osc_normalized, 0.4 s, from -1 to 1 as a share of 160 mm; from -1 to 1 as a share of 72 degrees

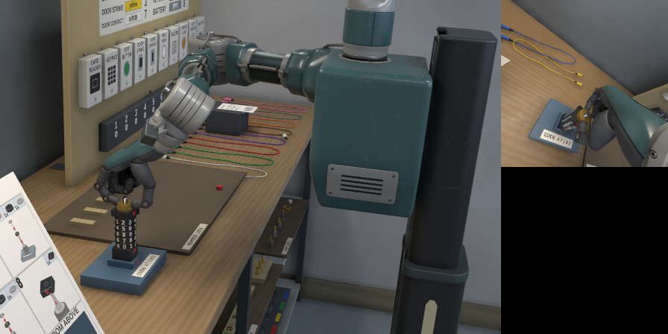R 434 14 128, -1 0 -100, 99 -11 -1, 11, tips 18 29 107, 18 66 107, 6 44 72, -10 40 64, -21 40 58. Base. Camera 16 1088 605, 17 -93 -32, -98 -20 6

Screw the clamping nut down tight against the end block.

[-0.002, -0.001, -0.026, 0.001, 0.000, 0.020, 1.00, 0.004, 0.031, -0.022, 0.006, -0.028, -0.017, 0.000, 0.001, -0.029, 0.001, -0.001, -0.028, -0.003, 0.004, -0.016, 0.000, 0.000, 0.000]
